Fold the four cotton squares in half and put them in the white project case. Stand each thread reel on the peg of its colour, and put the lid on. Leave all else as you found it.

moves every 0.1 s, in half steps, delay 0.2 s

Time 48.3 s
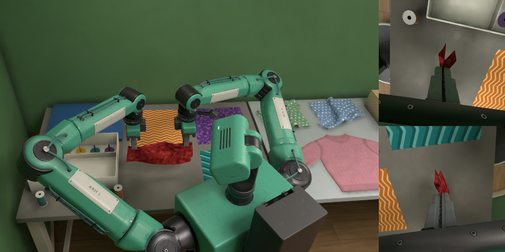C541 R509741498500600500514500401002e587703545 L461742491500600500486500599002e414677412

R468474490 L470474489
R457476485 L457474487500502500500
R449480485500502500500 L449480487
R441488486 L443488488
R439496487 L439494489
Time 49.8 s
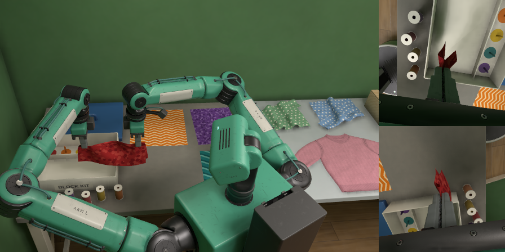C541 R465735488500600500512500401002e548697529 L417736483501600500488500599002e403687391

R439500487 L439498489
R439500489500502500500 L439498490e501498494
R441498488 L439498490e501496496
R441498488 L441496490
R447498487 L445498489
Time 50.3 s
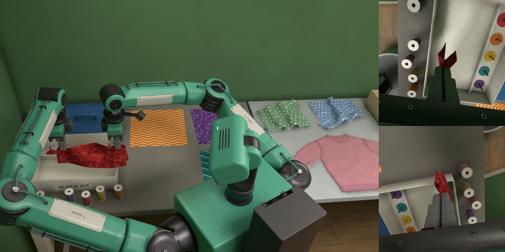C541 R447736485501600499511499401002e533698518 L399736480500600500489500599002e402689387

R455500490502502502500 L454500490500502502500
R468498493 L468498493
R483498495 L483496497
R496498499
hold
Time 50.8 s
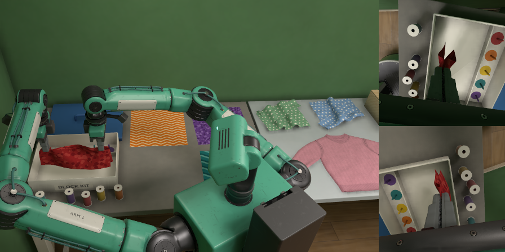C541 R434736482501600500510500400002e522699506 L386736477500600500490500600002e401690386

R502498500
hold
hold
hold
hold
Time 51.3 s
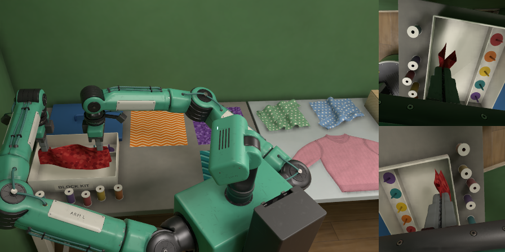C541 R433736483500600500510500400002e521699505 L385736477500600500490500600002e401690386

R504498499
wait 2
R504500499 L502498500
R504508499e500502500 L502508500
R502520502e498510502 L502518500
R503532504e499518508 L502530498
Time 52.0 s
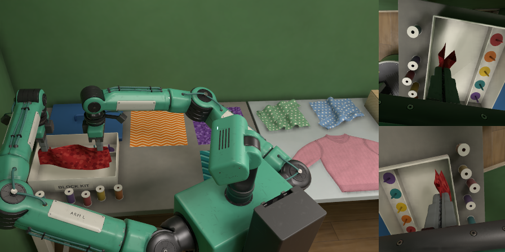C541 R433736483500600500510500400002e521699505 L385737477500600500490500600002e401690386

R503540504e497522509 L502540498
R502540500 L504542497
R503538495 L503538493
R505538493 L503536491
R505536491 L505536493
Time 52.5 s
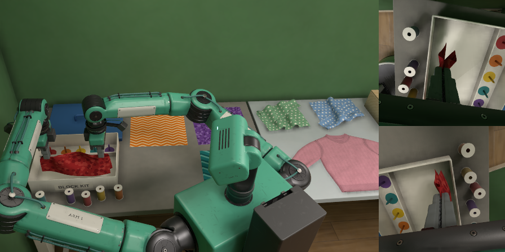C541 R433746483500600500510500400002e522703508 L385747477500600500490500600002e400694385

R503536493 L503534493e498504500
R503534495 L503534493e500498502
R504530499 L502528500e499500508
R503526506 L501524506
R502522510 L502522510
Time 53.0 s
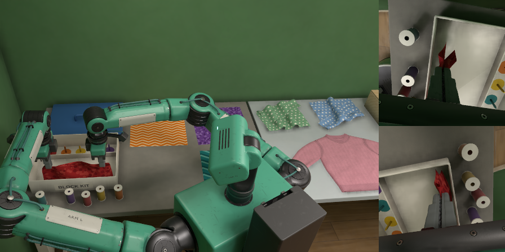C541 R433757482500600500510500400002e521709510 L386757475500600500490500600002e399695383

R500520512 L502522512
R500520514 L502520514
R501518518 L501518518e503496528
R502516522 L500514522e508484535
R502514524 L500512524e506490535
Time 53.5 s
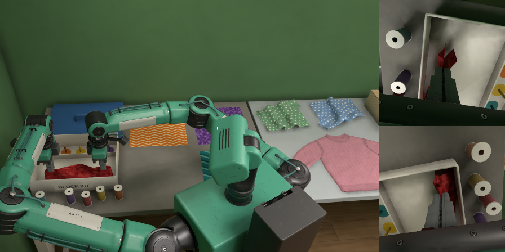C541 R433764485500600500510500400002e522713511 L385764479500600500490500600002e399697386

R500514524 L500512524500500500500e502502536
R498516525 L498514525e502506534
R498516525 L500516524
R500516524 L500516524
R500516522e502508502 L500514524
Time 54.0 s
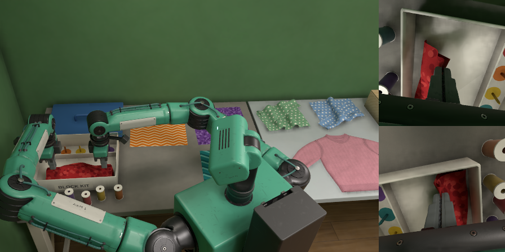C541 R432769492500600500510500400002e522716513 L384769486500600500490500600002e400695395

R500516522 L500514522
R500514524 L502516522
R502516524 L500516522
R502516522 L500516522
R500516520 L502516520
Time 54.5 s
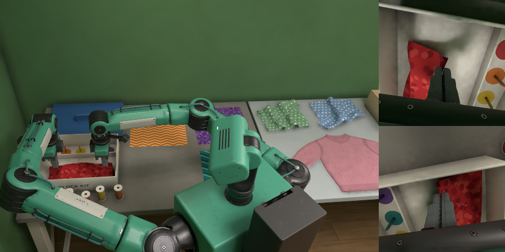C541 R431774499500600500510500400002e523718515 L384774492500600500490500600002e401696402

R499516518 L501514518
R501516518 L501514518
R501514518 L501516518
R501514518 L499514518
R502512514 L500512514
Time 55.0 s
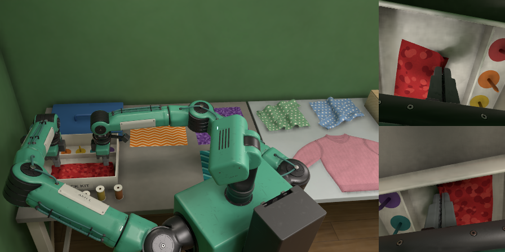C541 R431779504500600500510500400002e523722516 L383779498500600500490500600002e401699409

R502508510 L502506510
L503500506
R502500500
hold
L502498498
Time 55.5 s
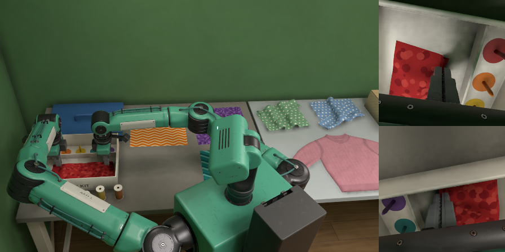C541 R431781507500600500510500400002e523724516 L383782501500600500490500600002e402701413

hold
R504496499498500500510 L502498500500500500506
R504496499498500500506
R502498500500500502504 L504496499500500500509
R502498500
L502496500
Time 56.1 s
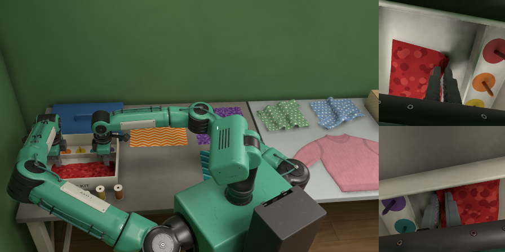C541 R431781507500600500510500400005e523724516 L383782501500600500490500600015e402701413

hold
R502496500500500500507 L502496500500500500507
R502494500 L502494500
R504490499 L502490502
R504484501 L502484502
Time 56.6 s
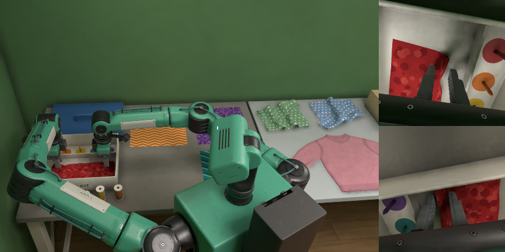C541 R430781508500600500510500400022e524724516 L383781501500600500490500600022e402701413

R503478504 L503478504
R502474502 L502474502
R504470499e495482493 L504468499500500502503
R503458495 L503456493
R504446489 L504446489500500500500
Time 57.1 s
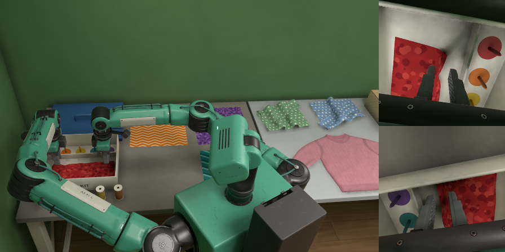C541 R431776508500600500510500400022e524722516 L383777502500600500490500600022e402699413

R503440485 L504440487
R504442487 L504440487
R503452491 L504450487
R503466493 L503466491
R503482495 L501484496
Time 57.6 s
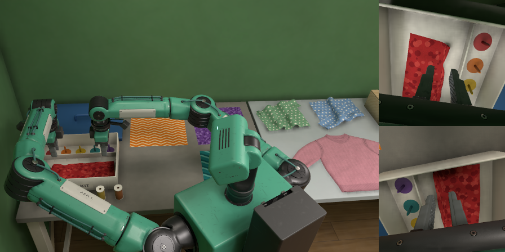C541 R431762505500600500510500400022e524714514 L383762499500600500490500600025e404693409

hold
L504498499
hold
hold
hold
R504494499e495492495 L502492500
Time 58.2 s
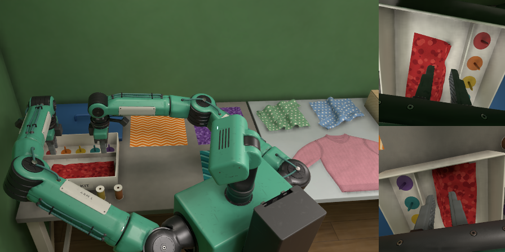C541 R431759505500600500510500400022e523712513 L383759498500600500490500600025e404692408

R504482499e495480495 L502480500e499488506
R504464499e495470495 L504464499e499472506
R504452499e495462495 L504452497e501462506
R504448499e495460493 L502446498e501460506
R502454500e493464493 L502452500e501464508
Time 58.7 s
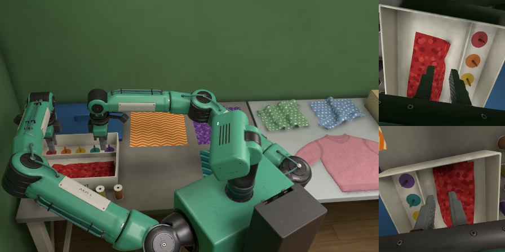C541 R431753505500600500510500400022e524707513 L383754499500600500490500600025e404688408

R502462500e493468495 L502462500e499468508
R504464499e495468495 L502464500e499468506
R504464499e495468495 L504462499e499468506
R504462499e495468495 L504460499e499468506
R504466499e495470497 L504466499e499468508
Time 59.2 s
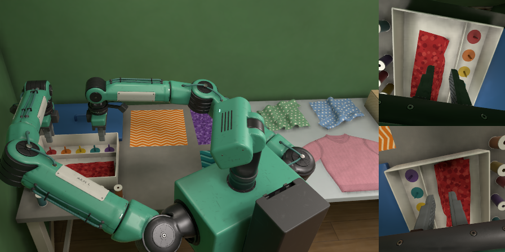C541 R431742505500600500510500400022e524696513 L383742499500600500490500600025e404677408

R504480499e495478497 L502480500e497476509
L502492500
hold
hold
hold
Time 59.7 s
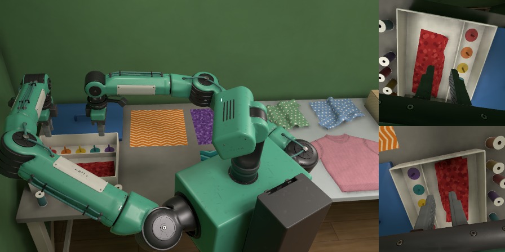C541 R431737505500600500510500400022e524689513 L383737499500600500490500600025e404669408

hold
B498500496
B493499485
B485498469
R508494499 B478497455
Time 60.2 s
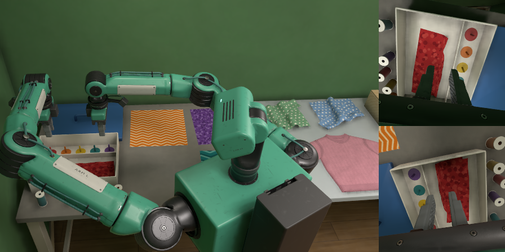C541 R432737506500600500509500400022e524689513 L384737500500600500491500600025e404669408

B473497444
B470497437
B468497433
B468496434
L502498498 B471497439
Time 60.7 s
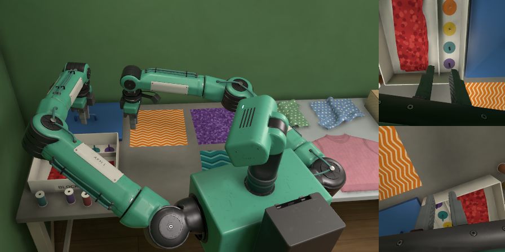C541 R464736517500600500489500401022e553689507 L416737521500600500511500599025e415669425

B476497448
B482498461
B489498477
hold
hold
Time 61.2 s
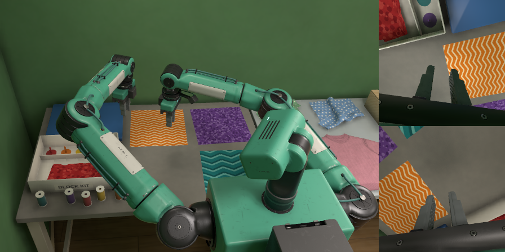C541 R496736521499600500470500405022e583689493 L450737534500600500530500595025e432669442

R511502494500502500503 B500500500
R524504488500502500505
R545506480500504502500
R558514471500506500500
R569522467500508500500
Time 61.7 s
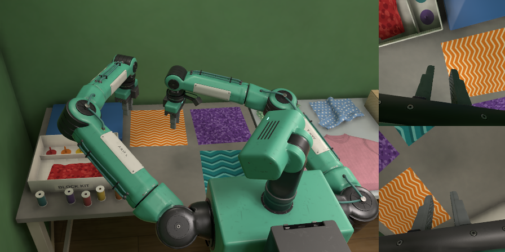C541 R500738520500600500468500405027e589689493 L451737535500600500531500595025e433669443

R575524464500508500505e583506524
R580524461498508500500e583504520
R582524459498510498503e578504515
R582524461500510498500
R580524461500510500503
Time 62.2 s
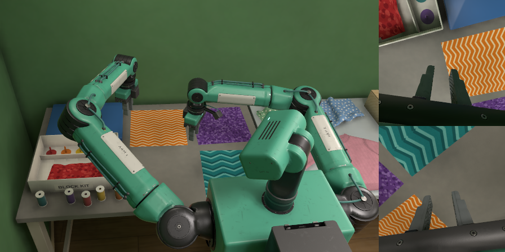C541 R520744510499600500461500408036e610690500 L451737535500600500531500595025e433669443

R580526461498510500500
R580526461498508498503
R580524461500508498500
R580524461500510500503e576508495
R580524461498510500500e576506491
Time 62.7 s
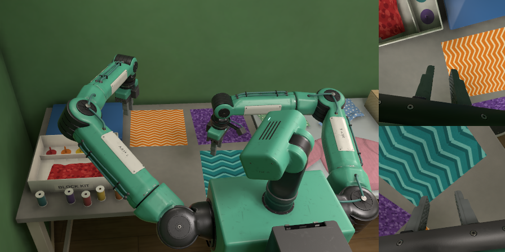C541 R542752500500600500452500412041e632693502 L451737535500600500531500595025e433669443

R580524461498508500503
R580526461500508498500
R580526461500510498503
R580524461500510500500
R578524462500508500503
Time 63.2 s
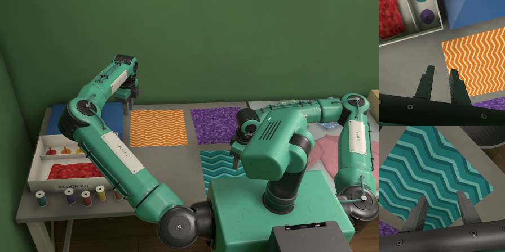C541 R564759489500600500445500417051e654695499 L451737535500600500531500595025e433669443

R579526464500508498500e570510471
R579526464498510498500
R571522465498508500500
R560518469500506500500
R543512478
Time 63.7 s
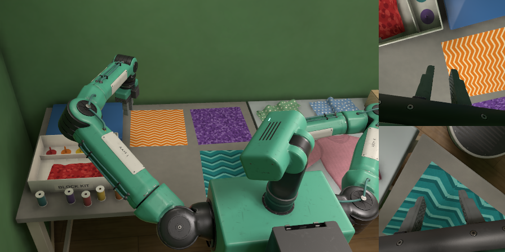C541 R585767479500600500437500422053e675699491 L451737535500600500531500595025e433670443

R526508487500504498503
R511504494
R504500497500500500500
hold
hold
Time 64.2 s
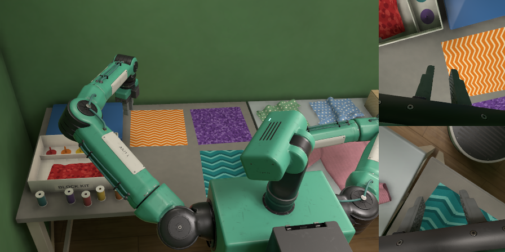C541 R593769475500600500435500424056e684702485 L451737535500600500531500595025e433670443

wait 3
L499498496
L496496491500498498500
L493492485502496498500
L491490481501496496500
L490490477501494494500e489494484
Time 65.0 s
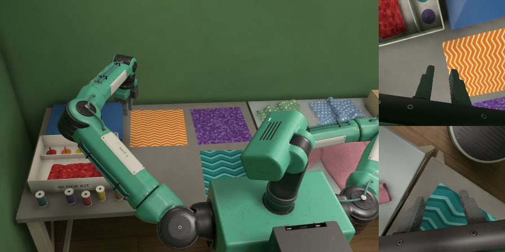C541 R594769475500600500435500424056e685702485 L450737534501600500530500595025e433670443

L487488472501494494500e486492478
L486486466501492492500e481496471
L485488462502490489500e478500465
L486488458502490487500e477500459
L488486453501490486500e474502454
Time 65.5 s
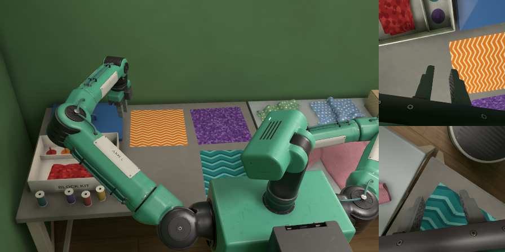C541 R594769475500600500435500424056e685701485 L447734526507600501523497597025e428668435

L489488447501488484500e471504450
L492490445501488482500e470508444
L495490440500488480500e469512440
L499490437500486478500e470516436
L503492435500486476500e470524432
